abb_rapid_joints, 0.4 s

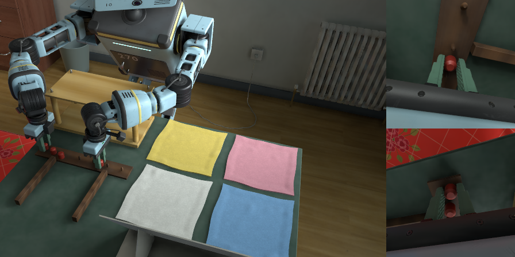R joints 122 22 -89 68 87 -89 -45, 644 -151 24, 0 -1 -100, -100 -1 0, 23. L joints 122 10 -88 58 86 -89 -42, 650 76 23, 0 0 -100, 100 1 0, 23. Torso joints 262. Base. Camera 1453 595 981, -74 -18 -65, -29 96 7
T_ROB_R: MoveAbsJ [122.4,22.1,-88.6,68.0,86.6,-89.0,-44.8], vmax, fine, tool0;
T_ROB_R: g_MoveTo 23.1;
T_ROB_L: MoveAbsJ [122.2,10.1,-88.0,57.5,86.2,-89.4,-41.9], vmax, fine, tool0;
T_ROB_L: g_MoveTo 22.9;
Set_torso [261.7];
Set_base [0.0,0.0,0.0];

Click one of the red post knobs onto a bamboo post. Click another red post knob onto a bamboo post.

T_ROB_R: MoveAbsJ [123.0,22.2,-88.3,68.3,86.9,-89.7,-44.7], vmax, fine, tool0;
T_ROB_R: g_MoveTo 0.3;
T_ROB_L: MoveAbsJ [122.8,10.3,-87.6,57.9,86.4,-90.1,-41.7], vmax, fine, tool0;
T_ROB_L: g_MoveTo 0.1;
Set_base [0.2,0.2,0.0];
